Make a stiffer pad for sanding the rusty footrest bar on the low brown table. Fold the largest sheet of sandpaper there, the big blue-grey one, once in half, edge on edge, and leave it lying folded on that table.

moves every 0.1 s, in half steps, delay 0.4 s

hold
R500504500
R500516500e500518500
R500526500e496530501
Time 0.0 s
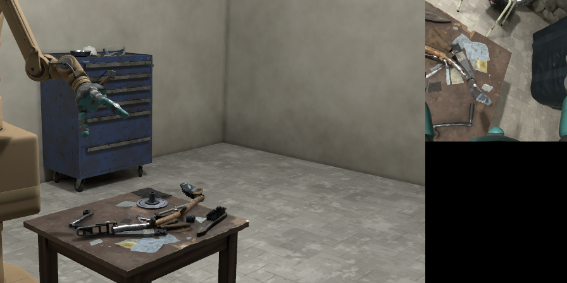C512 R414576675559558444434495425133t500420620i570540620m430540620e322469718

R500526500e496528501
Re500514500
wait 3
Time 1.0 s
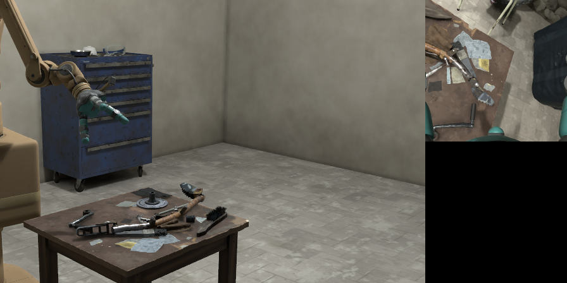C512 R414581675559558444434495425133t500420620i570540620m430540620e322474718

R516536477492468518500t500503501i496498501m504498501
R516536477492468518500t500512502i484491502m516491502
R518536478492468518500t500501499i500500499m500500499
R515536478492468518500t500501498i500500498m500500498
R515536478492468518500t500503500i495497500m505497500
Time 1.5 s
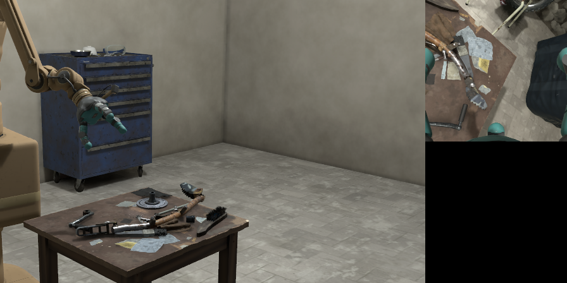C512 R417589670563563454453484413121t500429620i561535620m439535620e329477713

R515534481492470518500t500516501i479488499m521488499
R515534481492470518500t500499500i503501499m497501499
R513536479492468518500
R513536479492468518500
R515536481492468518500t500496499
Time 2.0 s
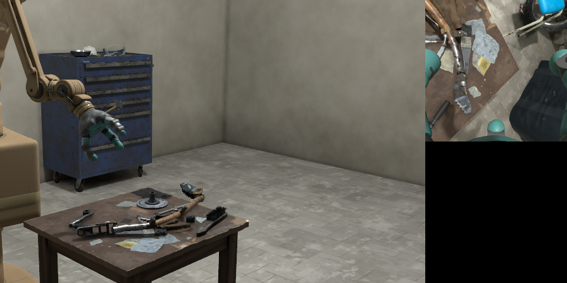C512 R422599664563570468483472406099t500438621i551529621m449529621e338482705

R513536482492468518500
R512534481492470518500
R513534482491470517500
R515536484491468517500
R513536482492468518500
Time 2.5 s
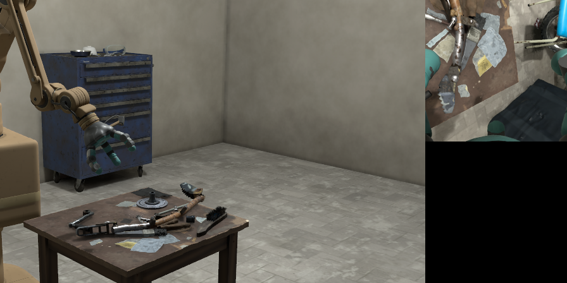C512 R426609659558579480517465408114t500432620i558534620m442534620e345488697

R511534482492470518500
R512534483492470518500
R513536485492470518500
R512536483492470518500
R510536485492468518500
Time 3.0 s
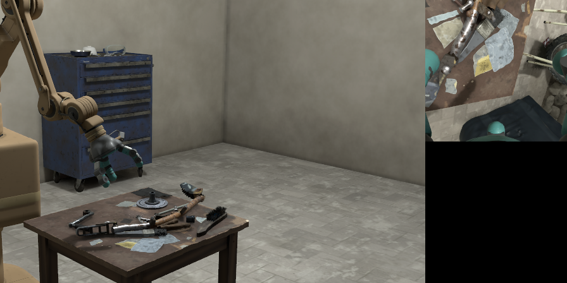C512 R429618654549586490548463421115t500432620i559534620m441534620e351495691

R510536485492468518500
R512534486491470517500
R510534488491470517500
R510536488492470518500
R510536488492470518500
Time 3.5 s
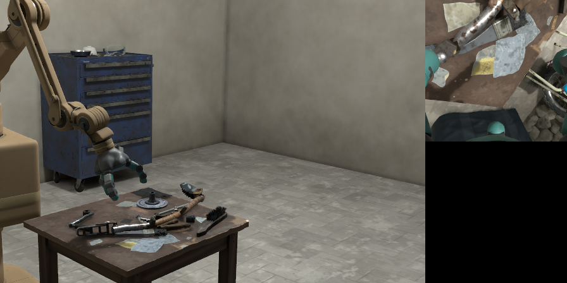C512 R432629650536593496575468442115t500432620i559534619m441534620e358504686

R510534488492470518500
R507526490492476515500
R504520493495482510500
R502510496497490506500
R501502499499498501500
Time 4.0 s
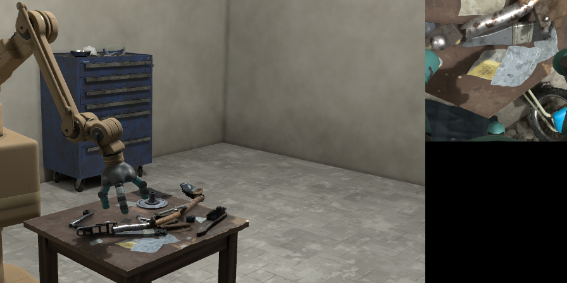C512 R435638647521598497592479468115t500432620i559534619m441534620e364513684

hold
hold
Rt500495500
Rt500480494
Rt500474489
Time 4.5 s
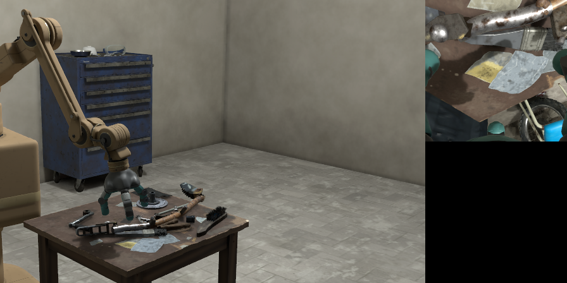C512 R436641646517598496596483477115t500432620i559534619m441534620e366517683

Rt500477488
hold
hold
hold
hold
hold
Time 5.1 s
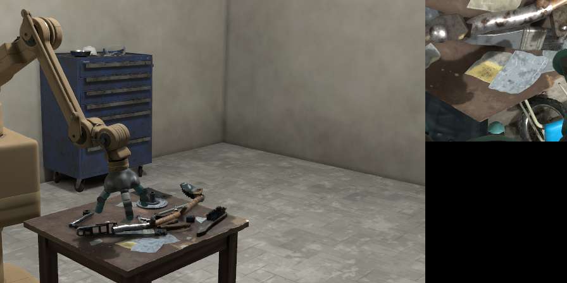C512 R436641646517598496596483476133t500406610i559534619m441534620e366516683

R522514477501500504500
R545530455503498509500
R551544449502498511500
R541548462502500511500
R528548477502500511500
R516548488501498510500
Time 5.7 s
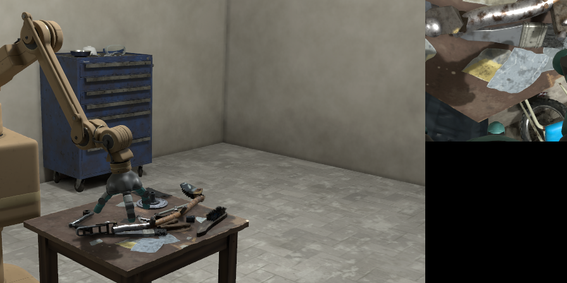C512 R441644641514599497596486477133t500402607i559534619m441534620e369523681

R509542495501498507500
R504536499501500507500
R501530501501500507500
R500524503501500504500
R499514501
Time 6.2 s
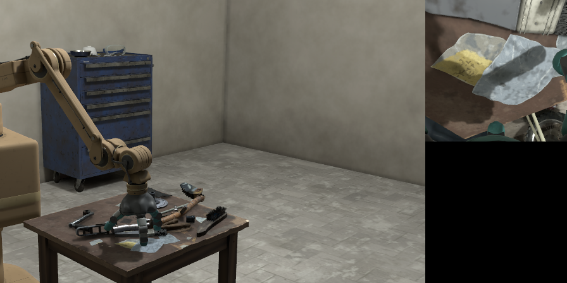C512 R447657635504600499597496477133t500402607i559534619m441534619e374542678

R500510500
Rm501499501
hold
hold
R500506500
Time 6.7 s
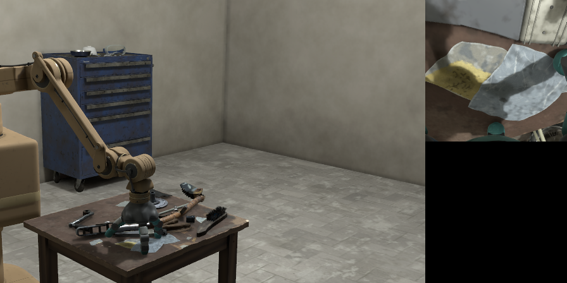C512 R448661635502600500597498477133t500402607i559534619m440534619e375547678

R500504500i499500501
R500502500
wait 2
Ri484491501m515491501
Ri483490501m518490501
Ri484491501m516491501
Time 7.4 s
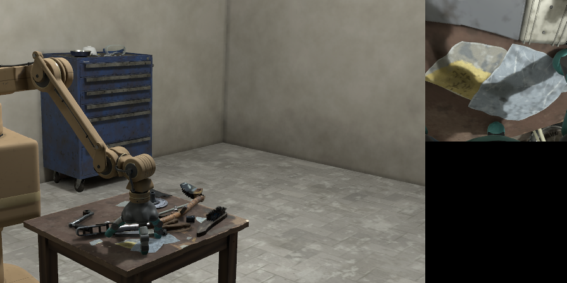C512 R448661635501600500597499477133t500402607i559534620m441534620e375546678

Ri493496501m507495501
Ri501499500m500499500
Ri505500500m496500500
Ri507501500m493500500
hold
hold
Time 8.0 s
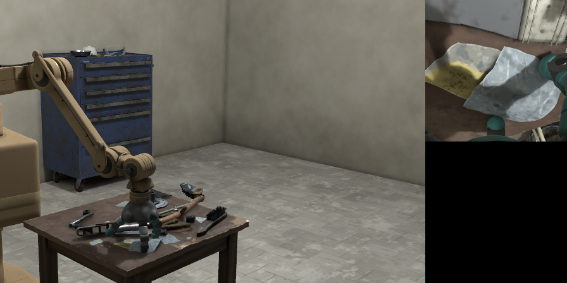C512 R448660635501600500597499477120t500402607i549528621m451528621e375546678

hold
hold
hold
hold
Ri487493498m514492498
Ri486492498
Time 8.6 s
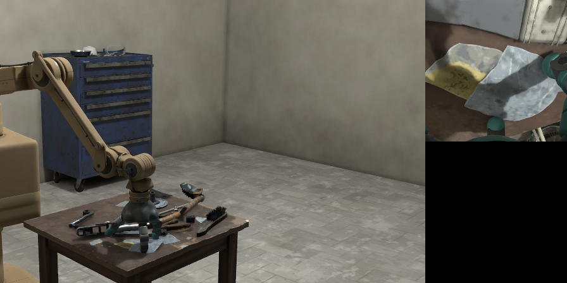C512 R448660635501600500597499477123t500402607i551530621m449529621e375546678

Ri487493499
Ri495497500m505497500
Ri501500501m499499500
Ri495497500m506496499
hold
hold
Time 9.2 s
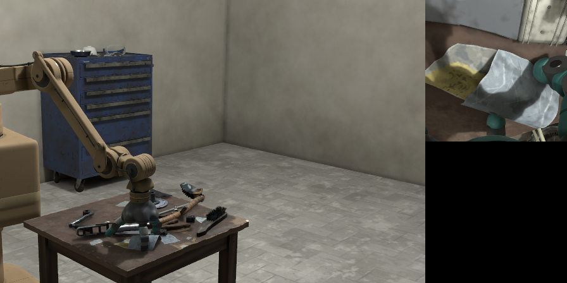C512 R448661635501600501597499477109t500402607i543525620m460523619e375546678

hold
hold
R499502496
R502500493
R507500490497500500500i495497500
R512502486497500497500i494497499
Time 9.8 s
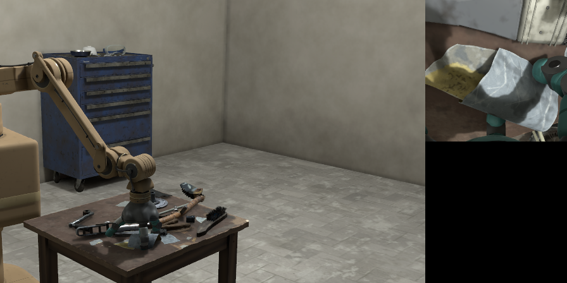C512 R448661635501600501597499477104t500402607i543525620m465520618e375547678

R515502484499500496500i494497499
R516502482499500496500i496497499
R515500486497500497500i497498499
R510500490497500497500
R506500495
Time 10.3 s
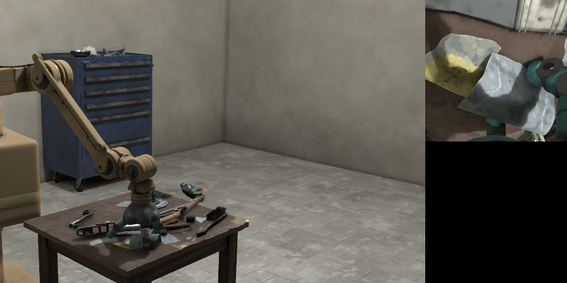C512 R450661632503600500597497477099t500402607i537521619m466520618e375549677

hold
hold
hold
Ri492495502m508495502
hold
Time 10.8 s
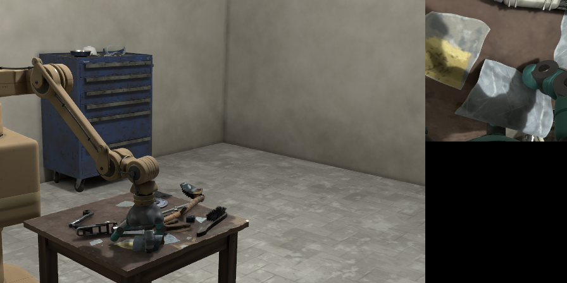C512 R453661630505600499597495478097t500402607i534520618m466520618e375551676

Ri492495501m508495501
Ri492495501m508495501
Ri492495500m508495500
Ri491495499m509495499
Ri489494496m509495497
Ri492495495m506496496
hold
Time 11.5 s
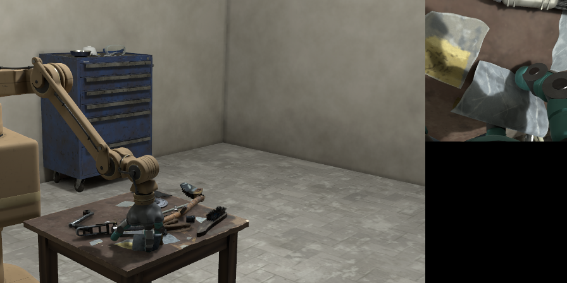C512 R453660630505600499597495478085t500402607i527515621m474515621e375550676

Ri507504501m492505500
Rm491505502
Ri507504502m493504502
Ri505503502
Ri506503502m498501502
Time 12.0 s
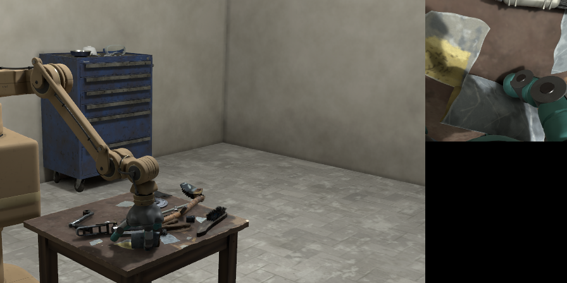C512 R453661630505600499597495477070t500402607i516509617m483510617e375551676

Ri496498501m508495500
Ri491495499
Rm508495499
Rm508495498
Rm508495498
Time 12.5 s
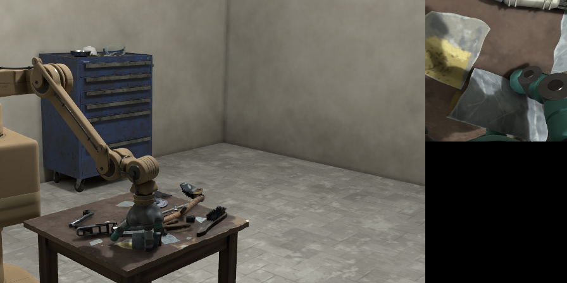C512 R452661630505600499597495478081t500402607i524514619m476514619e375551676

Rm508495498
Rm508495497
Rm508495497
Rm508496496
Rm506496496
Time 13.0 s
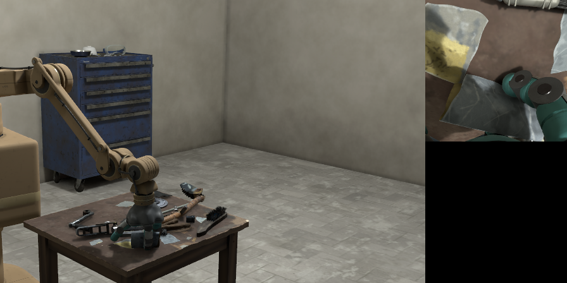C512 R453661630505600499597495478066t500402607i516509619m487507619e375551676

Rm501500500
Rm498501502
Rm497502503
Rm497502503
Rm496502503
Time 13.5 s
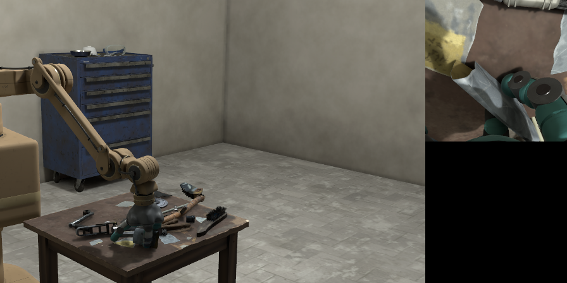C512 R453661630505600499597495478059t500402607i515509618m496502616e375551676

R500498500m495503503
R500492500m493504504
R500488500m492505505
R500490500m496502502
Rm501500500
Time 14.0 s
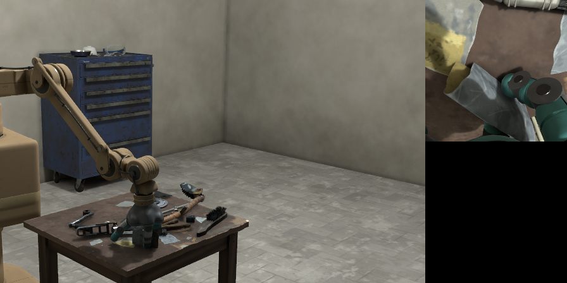C512 R453661630505600499597495478062t500402607i515509618m493504618e375551676

hold
hold
hold
Ri498499500m499500501
Ri503502501m492505503
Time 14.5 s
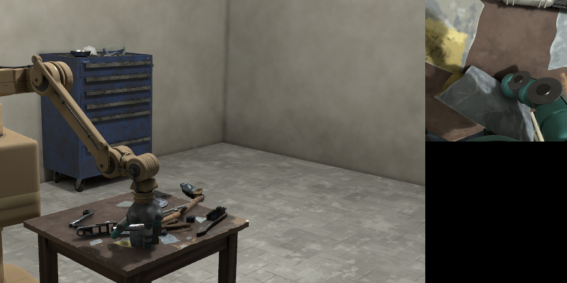C512 R453659630505600499597495477066t500402607i515509618m488507622e375549676

Ri508505501
Rm492505503
Ri508505500m492505503
Ri509505501m492505503
Rm492505503
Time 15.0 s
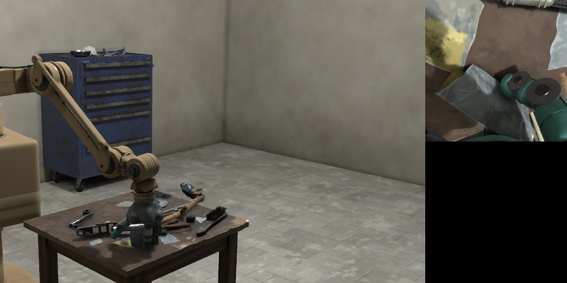C512 R453659630505600499597495477067t500402607i516509619m486508622e375549676

Rm492505502
Rm492505502
Rm492505502
Rm491505502
Rm491505501
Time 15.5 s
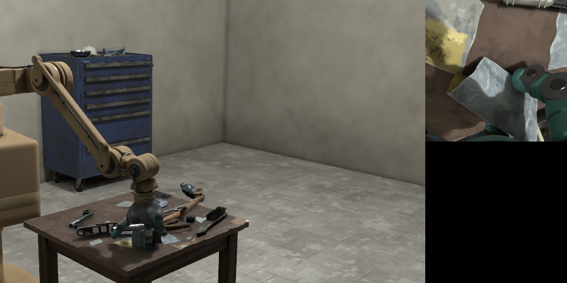C512 R453659630505600499597495477082t500402607i527516620m478513626e375549676

Rm492505501
Rm491505501
R500496500m491505501
R500488500m492505500
R499480501m492505500
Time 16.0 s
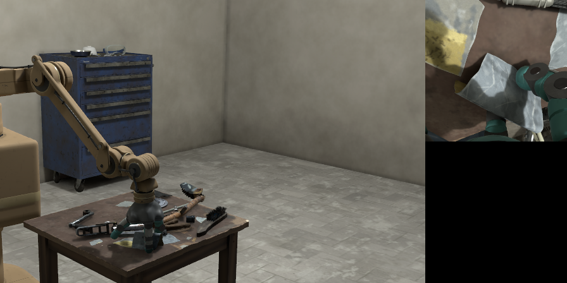C512 R453659630505600499597495477090t500402607i529517620m469518628e375549676

R499476501m491505500
R500478500m491505499
R500486500m492505499
Rm493504499
hold
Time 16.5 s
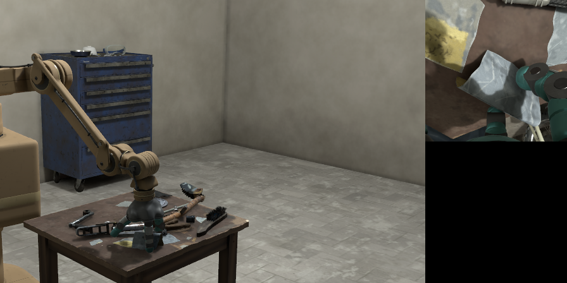C512 R452656630505600499597495477098t500402607i529517620m460523628e374546677

hold
Ri492495500m492505498
Rm513492500
Ri492495500m519489500
Ri492495499m519489499
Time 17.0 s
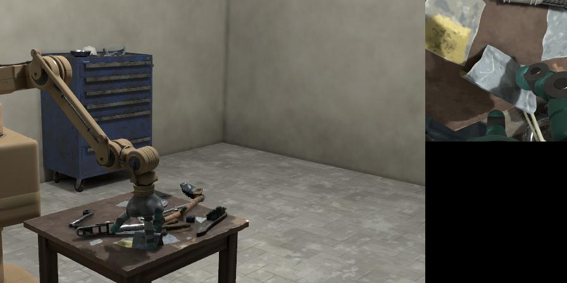C512 R453654630505600499597495477103t500402607i529517620m452528628e374545677

Ri492495499m519489497
Ri492495499m518490495
Ri492495498
Ri495497499
Ri499499501
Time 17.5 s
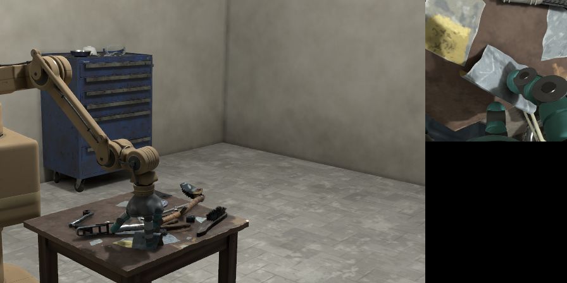C512 R453654630505600499597495477081t500402607i518511620m471517627e374545677

Ri502501502
Ri503502503
hold
hold
hold
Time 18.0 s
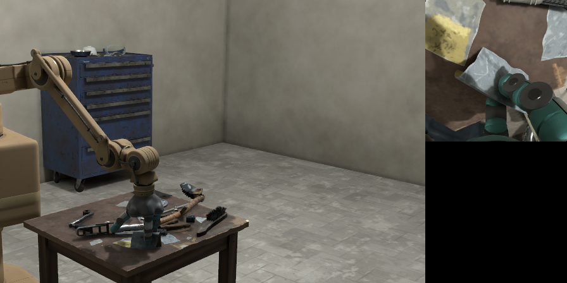C512 R453654630505600499597495477068t500402607i513508621m483510624e374545677

Ri504502501m497502501
Ri492495496m509495496
hold
hold
hold
hold
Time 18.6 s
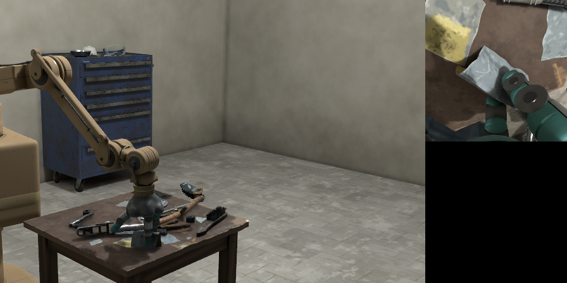C512 R453654630505600499597495477070t500402607i517510623m483510624e374545677

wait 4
R499498499
hold
R500496500
R500494500
R500492500
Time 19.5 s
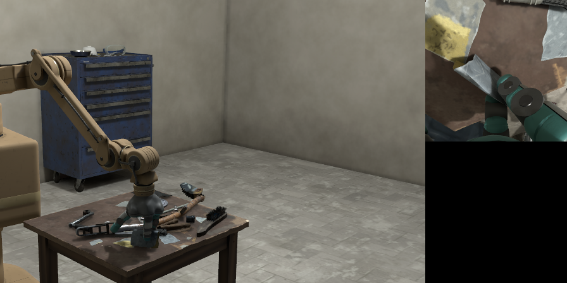C512 R452654630505600499597495478060t500402607i511506621m490506620e374545677

R500492500497494497500
R500494500493486496500
R500494500489476494500
R500492500485470492500
R503492500485468492500
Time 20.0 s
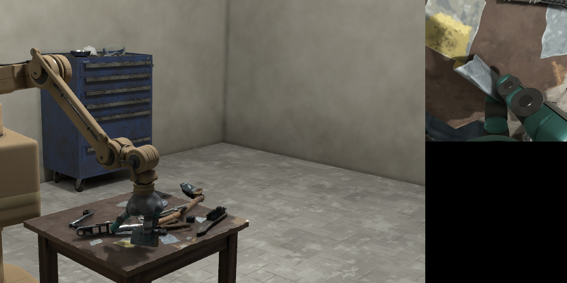C512 R453653630506600498598494479060t500402607i511506621m490506620e374543677

R504494499485468492500
R504496496485468492500
R504496496483468491500
R504496496483468491500
R504498496485468492500
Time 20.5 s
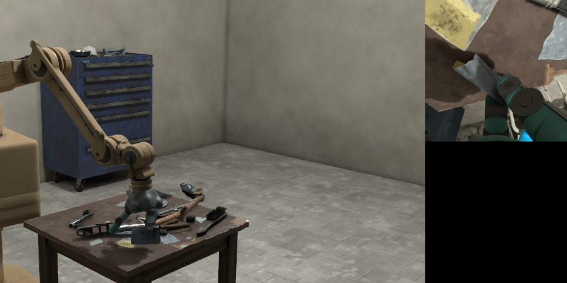C512 R453651629514598488599487507060t500402607i511506621m490506620e373538679

R503500494486468491500
R503500494486468491500
R504502496483468491500
R504504496483468491500
R503504494485466492500
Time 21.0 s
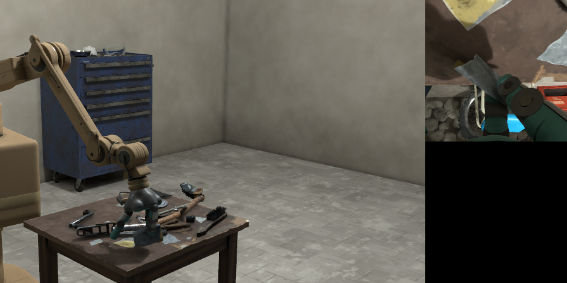C512 R454651628526594480591483538060t500402607i511506621m490506620e373534679

R503504494485468492500
R503506497485468492500
R502508496486468491500
R499510496485468490500
R499510496483468491500
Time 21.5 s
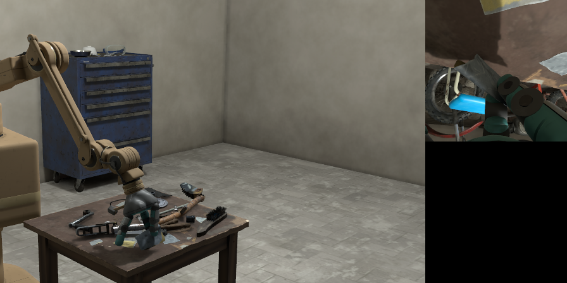C512 R456652627540589477573484567060t500402607i511506621m490506620e372534678

R499510499485468492500
R496512498485468492500
R493514498486468491500
R493512498486468491500
R493510501488474492500
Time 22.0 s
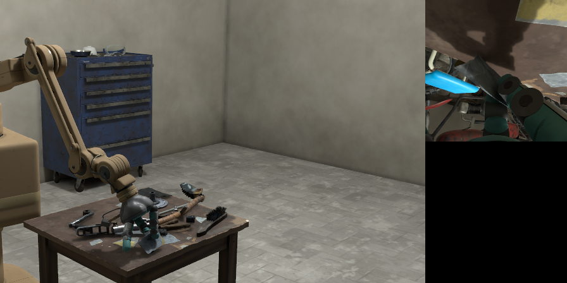C512 R456654626554582479548491587060t500402607i511506621m490506620e371537675

R493508501490482495500
R497506500496490498500
R500502500
hold
hold
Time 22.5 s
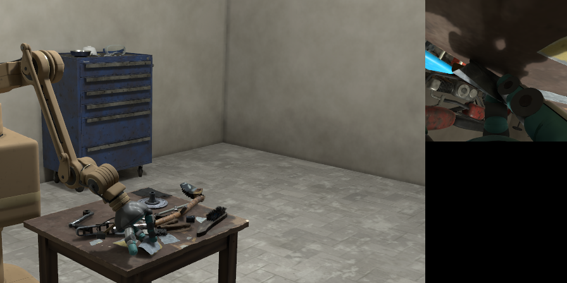C512 R454658626564576484524500597060t500402607i511506621m490506620e369541671

R497498500t500522512i506504500m501499499
R496496501t500526512i509505499
R494496503t500525509
R494496503t500517503i507504499
R490494501t500513501
R486492502501502501500t500512500
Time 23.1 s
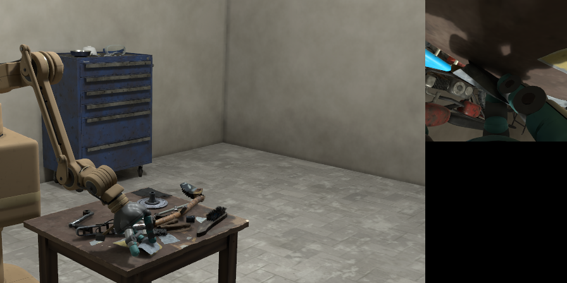C512 R454658626564576485523500597050t500418617i513508620m492504619e369541671

R483488505507510504500t500512500
R481486506515518510500t500512500
R481486506518522513500t500512500
R483486505518524513500t500511500
R483486505518524513500t500511500
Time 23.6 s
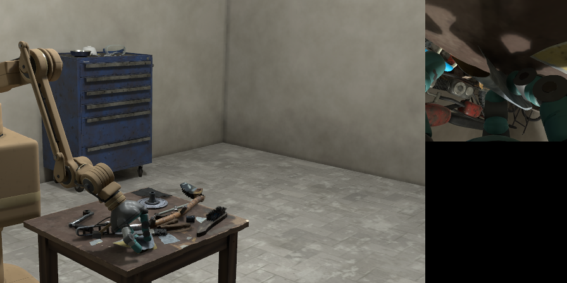C512 R451656627562577485526498597039t500441619i520512619m494503617e368538671

R481484506518524513500t500511500
R483482508516524515500t500512500
R484482507518524516500t500512500
R486482508519524515500t500512500
R487482507517522512500t500511500
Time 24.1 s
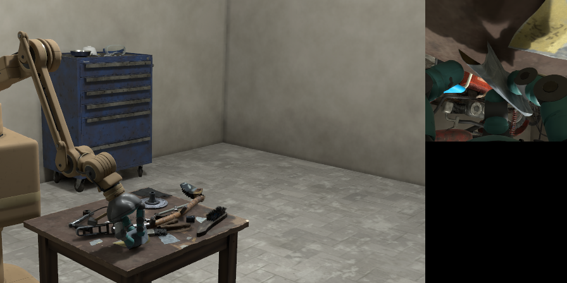C512 R446652628549586487547487587027t500458620i520512619m494503617e367531673

R491488505510514507500t500505500m494503503
Rt500504499m484509503
Rm484509503
Rt500502500
Rm493504500
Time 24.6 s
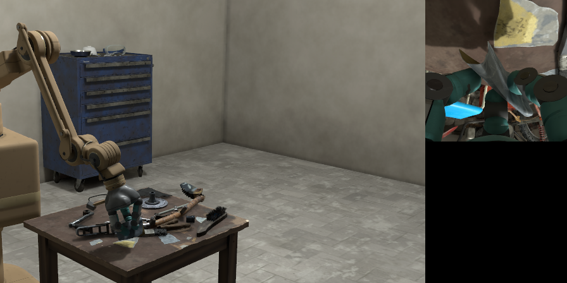C512 R442648630537593491565481574017t500474620i520512619m494504618e366526675

hold
hold
hold
Rt500492500i501501500m498501500
Rt500480501i508505500m492505500
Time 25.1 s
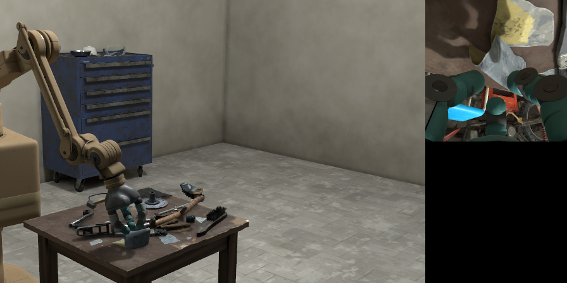C512 R442648630537593491565482574026t500476620i520512619m480512620e366526675

Rt500467505
Rt500461502m493504500
Rt500470500
Rt500476496
Rt500484496
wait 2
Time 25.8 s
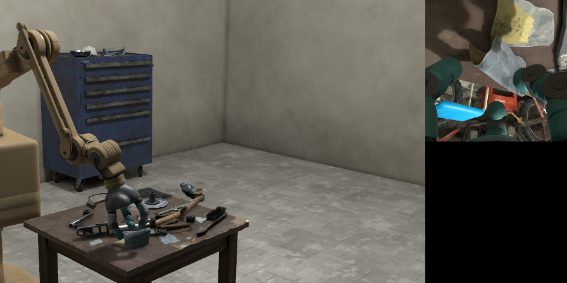C512 R442648630537593491565482574061t500440624i527516619m473516620e366526675

hold
R506500497507510507500
R512504495512518516500
R513510496513522520500
R511512498513522520500
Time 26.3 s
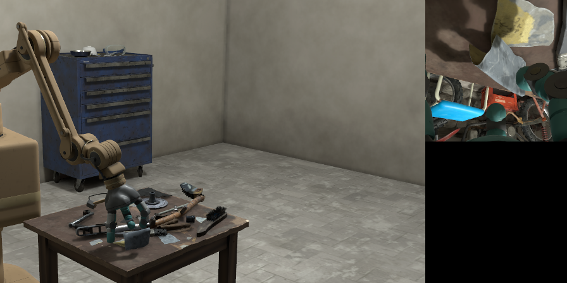C512 R442648630537593491565482574077t500419620i528516619m471517620e366526675

R509514497515522519500
R506518497515524519500
R504522499512522519500
R503522497511520517500
R501514499507512510500
